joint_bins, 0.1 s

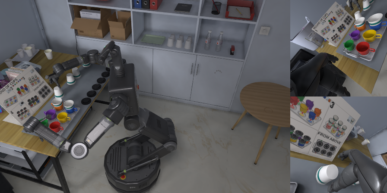R joints 84 47 -79 88 46 -87 81, 606 -326 886, -1 0 -100, 76 -65 0, 91, tips 15 -6 125, 24 100 126, 7 100 126, -10 40 66, -22 39 60. L joints 66 45 -40 86 80 -81 -21, 569 249 935, 0 0 -100, -65 76 0, 96, tips 15 12 123, 21 -106 124, 4 -106 125, -13 -107 122, -28 -104 102. Torso joints 237. Base. Camera -85 1235 2094, -3 -75 -66, -100 5 -1

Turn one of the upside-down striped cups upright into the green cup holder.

125 128 128 128 126 131 130 220 128 130 128 128 126 128 128 126 128 128 128 128 128 128 128 128 128 128 128 128 128 128 255 128 128 128 128 128 128 128 128 128 128 128 128 128 128 128 128 128 128 128
